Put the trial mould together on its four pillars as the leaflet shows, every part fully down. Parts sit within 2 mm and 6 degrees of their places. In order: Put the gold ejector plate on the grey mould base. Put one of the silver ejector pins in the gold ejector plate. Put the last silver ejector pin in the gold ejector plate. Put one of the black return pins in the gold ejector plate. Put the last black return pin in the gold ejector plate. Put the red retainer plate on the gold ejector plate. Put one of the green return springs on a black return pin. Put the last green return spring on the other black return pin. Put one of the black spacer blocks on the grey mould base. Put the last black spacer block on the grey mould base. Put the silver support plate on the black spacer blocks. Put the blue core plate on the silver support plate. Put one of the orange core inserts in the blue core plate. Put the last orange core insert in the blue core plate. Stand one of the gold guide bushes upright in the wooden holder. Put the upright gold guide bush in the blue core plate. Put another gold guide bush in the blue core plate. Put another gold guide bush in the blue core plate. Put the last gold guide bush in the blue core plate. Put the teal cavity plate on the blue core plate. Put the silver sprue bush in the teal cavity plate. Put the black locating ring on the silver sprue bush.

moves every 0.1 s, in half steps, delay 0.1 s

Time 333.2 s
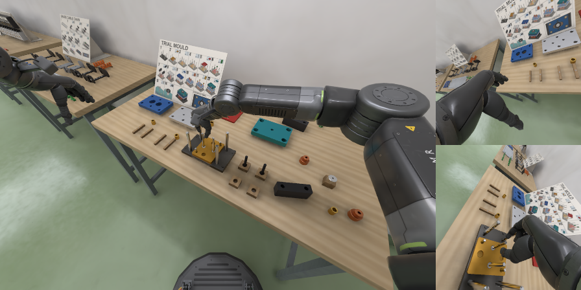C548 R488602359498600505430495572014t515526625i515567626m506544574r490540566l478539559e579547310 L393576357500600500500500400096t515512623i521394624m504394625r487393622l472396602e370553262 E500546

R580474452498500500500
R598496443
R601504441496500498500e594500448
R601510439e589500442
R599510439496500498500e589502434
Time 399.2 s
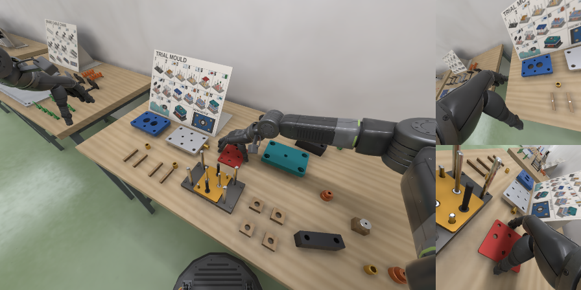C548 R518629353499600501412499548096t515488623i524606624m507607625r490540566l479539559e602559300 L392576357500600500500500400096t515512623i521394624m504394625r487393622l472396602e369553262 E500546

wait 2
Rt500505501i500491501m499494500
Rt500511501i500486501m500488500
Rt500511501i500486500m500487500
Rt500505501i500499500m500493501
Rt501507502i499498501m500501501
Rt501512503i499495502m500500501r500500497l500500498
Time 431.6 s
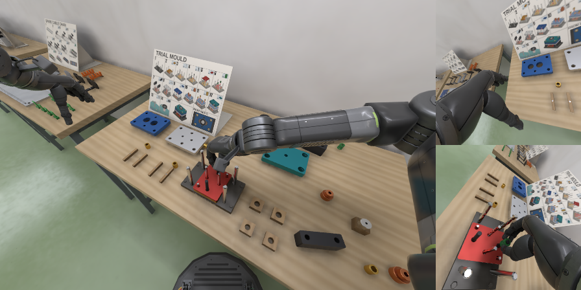C548 R502611326499600499429500571011t515533624i524559625m506560626r490543556l478542551e598546302 L392576357500600500500500400096t515512623i521394624m504394625r487393622l472396602e369553263 E500546

R502530496
R502520498
R502510498
hold
hold
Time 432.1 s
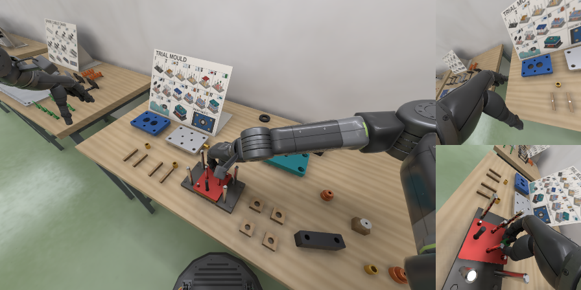C548 R502617326499600499429500571011t515533624i524559625m506559625r490543556l478542551e598551303 L392576357500600500500500400096t515512623i521394624m504394625r487393622l472396602e369553263 E500546

hold
hold
Rt500504499i499498499m500498499
Rt500501500i500500501m500500501
Rt500499500i500501500m500501500
Rt500499500i500502500m500502500
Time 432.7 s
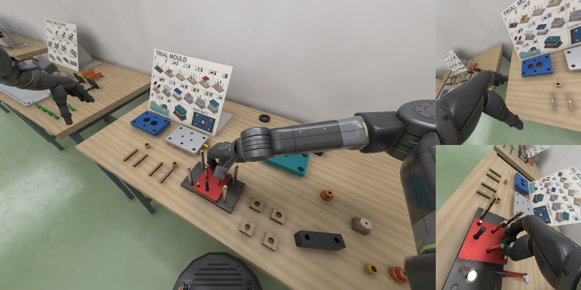C548 R502617326499600499429500571012t515532625i524559626m506560626r490543556l478542551e598551303 L392576357500600500500500400096t515512623i521394624m504394625r487393622l472396602e369553263 E500546

Rt500498499i500502499m500502499
Rt500497500i500503500m500503500
Rt500493500i500508500m500507500r500498503l500498502
Rt500495500i500507500r500497504l501498503
Rr500498506l501498504
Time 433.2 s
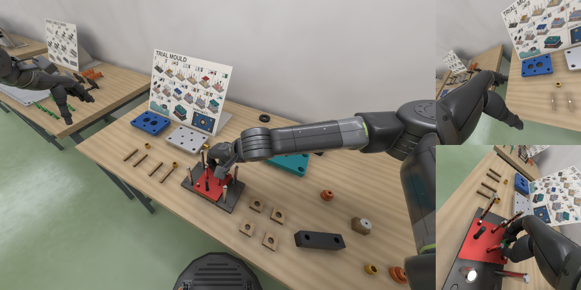C548 R503617326499600499429500571021t515528625i524564626m506564626r490542557l478541552e598551303 L392576357500600500500500400096t515512623i521394624m504394625r487393622l472396602e369553263 E500546

Rl501499505
hold
Rr500500502l500500503
Rr500500502
Rr500500502l500500502
Rr500500502
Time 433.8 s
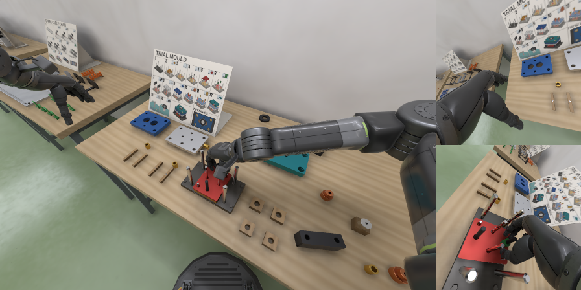C548 R502617326499600499429500571029t515525624i524568625m506569626r490540564l479539559e598551303 L392576357500600500500500400096t515512623i521394624m504394625r487393622l472396602e369553263 E500546

R502496498
R502490498e500488500
R502476498e496478500
R502452498
R508428500
R530414507500504500500
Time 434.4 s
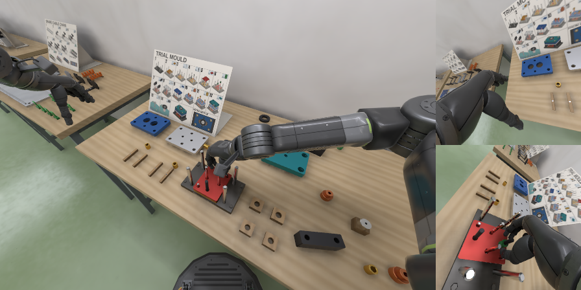C548 R502613326499600499429500571029t515525624i524569625m506569626r490540566l479539560e598548303 L392576357500600500500500400096t515512623i521394624m504394625r487393622l472396602e369553263 E500546

R557418515500510500500
R585446524500514500500e562472449
R603476529500516500500e567490441 Le500496500
R612500531500518500500e567504437
R612508531500518500500e561510437
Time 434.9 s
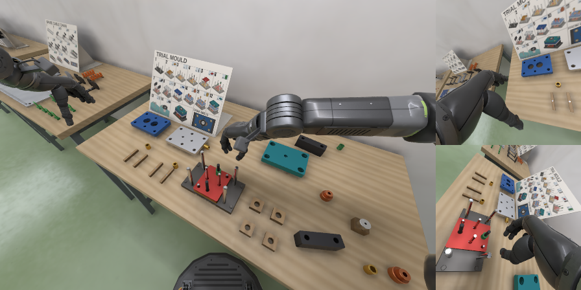C548 R514599331499600499434500575029t515525624i524569625m506569626r490540566l479539560e610540293 L393576357500600500500500400096t515512623i521394624m504394625r487393622l472396602e370553263 E500546

R612508531500518500500
R612508533500518498500
R612510533500518498500
R612510531500516500500
R614510531500518500500
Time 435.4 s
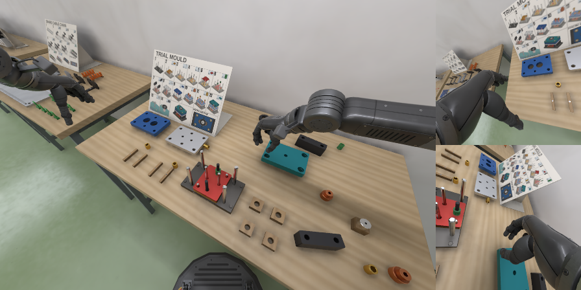C548 R544601341499600499448500585029t515525624i524569625m506569626r490540566l479539560e624544279 L392576357500600500500500400096t515512623i521394624m504394625r487393622l472396602e369553263 E500546

R612508531500518500500
R610508533500518498500e520504463
R610508533502518498500e516504465
R612508533502518498500e515508467
R612508531500518500500e511506477
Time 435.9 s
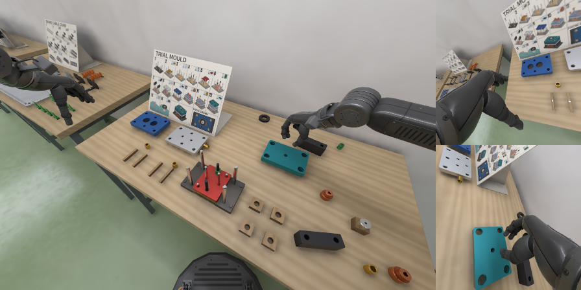C548 R570603350499600499461500592029t515525624i524569625m506569626r490540566l479539560e630546268 L392576357500600500500500400096t515512623i521394624m504394625r487393622l472396602e369553263 E500546

R612508531500518500500
R610510533500518500500
R610510533502518498500
R608508531502516498500
R595506526500514500500
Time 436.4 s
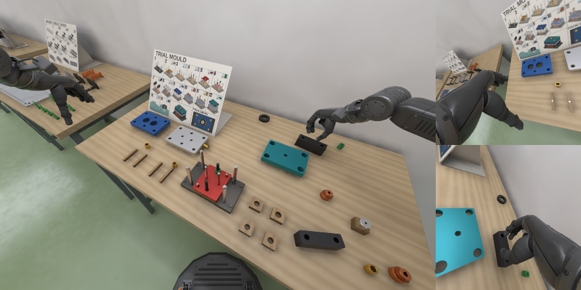C548 R594605358499600499474500597029t515525624i524569625m506569626r490540566l479539560e632548264 L392576357500600500500500400096t515512623i521394624m504394625r487393622l472396602e369553263 E500546

R579504522500514500500
R553504516
R530502509502506498500
R512500501
hold
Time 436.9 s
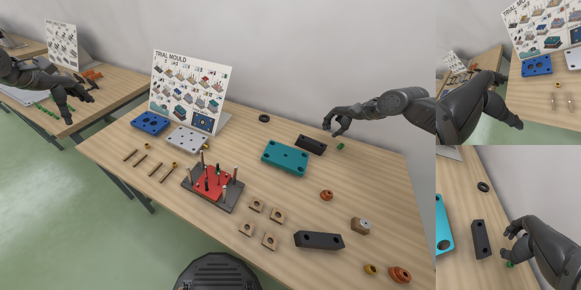C548 R614607365499600500485500599029t515525624i524569625m506569626r490540566l479539560e632550265 L392576357500600500500500400096t515512623i521394624m504394625r487393622l472396602e369553262 E500546

hold
hold
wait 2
R498496500
hold
hold
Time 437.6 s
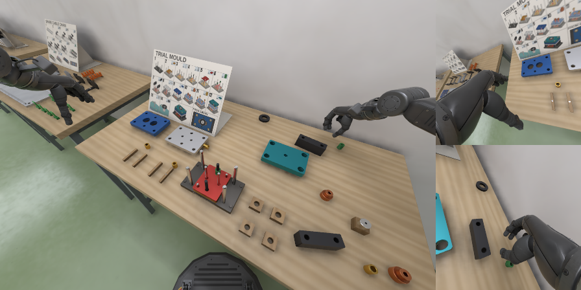C548 R614607365500600500485500599029t515525624i524569625m506569626r490540566l479539560e632550265 L392576357500600500500500400096t515512623i521394624m504394625r487393622l472396602e369553263 E500546

hold
B499501500
B491505501
B479511502
B469517502
B468517502
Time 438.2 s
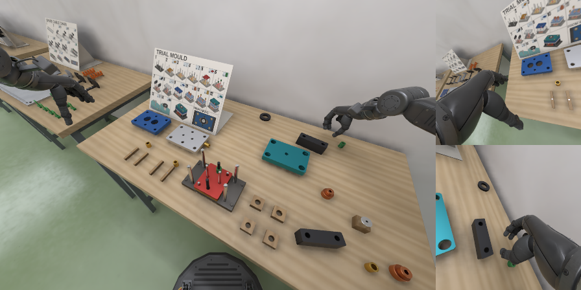C549 R614608364499600499485500599029t515525624i524569625m506569626r490540566l479539560e631550262 L392576356499600499500499400096t515512623i521394624m504394625r487393622l472396602e368553260 E500546

B477513502
hold
hold
hold
hold
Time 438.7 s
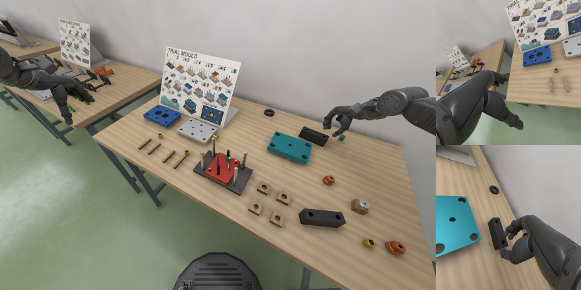C548 R615606367500600501485499599029t515525624i524569625m506569626r490540566l479539560e633550269 L393575358500600501500501400096t515512623i521394624m504394625r487393622l472396602e371553266 E500546

hold
hold
hold
hold
hold
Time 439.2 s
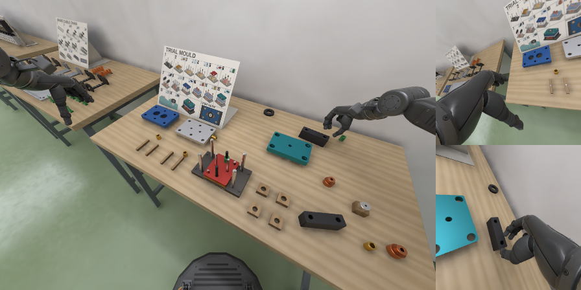C548 R614607365500600500485499599029t515525624i524569625m506569626r490540566l479539560e632550266 L392575357500600500500500400096t515512623i521394624m504394625r487393622l472396602e369553263 E500546

hold
hold
R508498500500502500500t500496500i499504500m500504500
R522502503500504500500
R549510512500508500500t500497500
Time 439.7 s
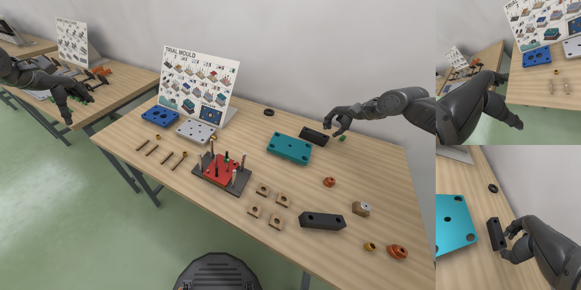C548 R614607365500600500485500599029t515525624i524569625m506569626r490540566l479539560e632550265 L392576357500600500500500400096t515512623i521394624m504394625r487393622l472396602e369553262 E500546

R573516521500512500500i500501500
R593522528500514500500
R601526529500516500500
R593530526502514498500
R575534519502512498500
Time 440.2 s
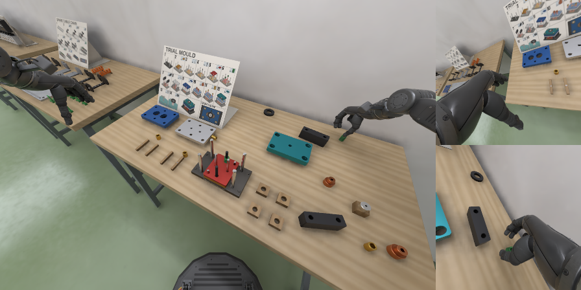C548 R632612371499600499495501600036t515521624i523572625m506573626r490540566l479539560e629553271 L392576357500600500500500400096t515512623i521394624m504394625r487393622l472396602e369553263 E500546

R543530510
R518522503
R504510500500502498500
hold
hold
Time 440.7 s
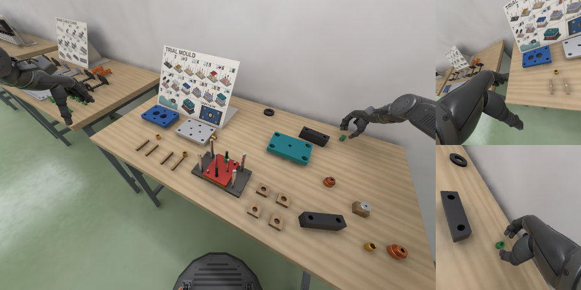C548 R643619375500600500501500600036t515521624i523572625m506573626r490540566l479539560e625557276 L392576357500600500500500400096t515512623i521394624m504394625r487393622l472396602e369553262 E500546

hold
hold
R500504498
R500514498
R500524498502500500500e498506506
R500530500
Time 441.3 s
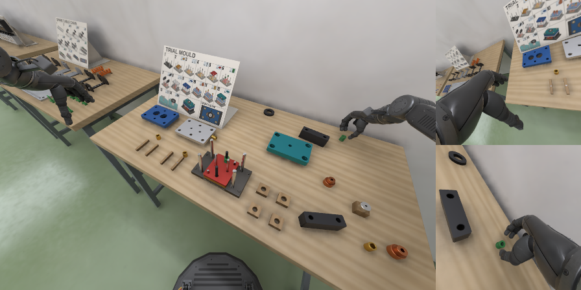C548 R643620375500600500501500600036t515521624i523572625m506573626r490540566l479539560e625558277 L392576357500600500500500400096t515512623i521394624m504394625r487393622l472396602e369553262 E500546

R500526500
R498520498
hold
hold
hold
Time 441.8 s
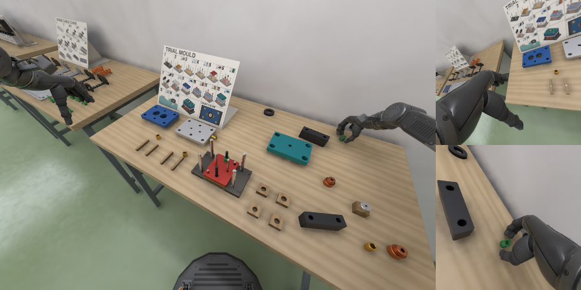C548 R642626375500600500501500600036t515521624i523572625m506573626r490540566l479539560e624560278 L392576357500600500500500400096t515512623i521394624m504394625r487393622l472396602e369553262 E500546

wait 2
R500498498t500505500i500495500m500494500
hold
R500498498i500495500m500494500
Rt500504500i500495500m500494500
Rt500504500i500495500m500494500
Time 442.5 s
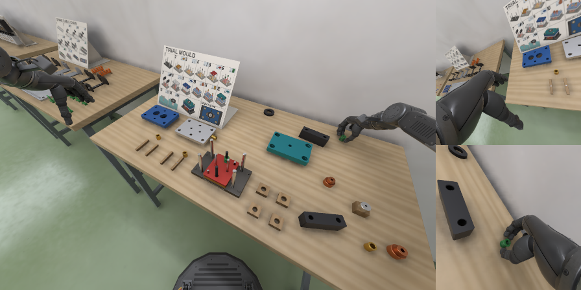C548 R643626375500600501501499600027t515525624i523568625m506567626r490540566l479539560e624560278 L392576357500600500500500400096t515512623i521394624m504394625r487393622l472396602e369553262 E500546

Rt500504500i500495500m500494500
Rt500504500i500495500m500494500
Rt500504500i500495500m500494500
Rt500502500i500495500m500499499
Rt500501500i500498500m500498499
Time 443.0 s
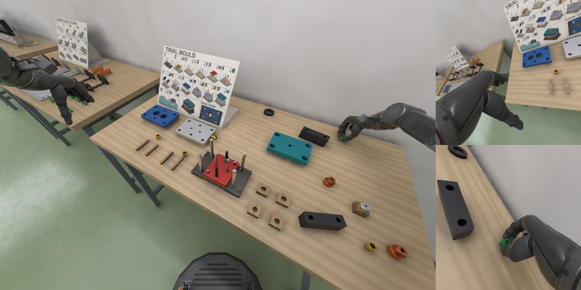C548 R643626375500600501501499600014t515530625i524560626m506558626r490540566l479539560e624560278 L392576357500600500500500400096t515512623i521394624m504394625r487393622l472396602e369553262 E500546

Rt500506498i500498499m500496498l500500499
Rt501510497i499497498m500494498r500500497l501500497
Rm500495498
Ri499496499m500495498r500500497l501501497
Rt500508498r500500497l501500497
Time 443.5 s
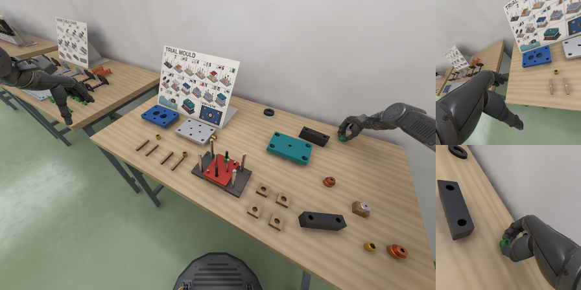C548 R643626375500600501501499600012t516532624i524559625m506558626r490540564l479539558e624560278 L392576357500600500500500400096t515512623i521394624m504394625r487393622l472396602e369553262 E500546

Rl500500498
Rr500500497l500500498
R500496498
R500488498r500501497l500501498
R498474498
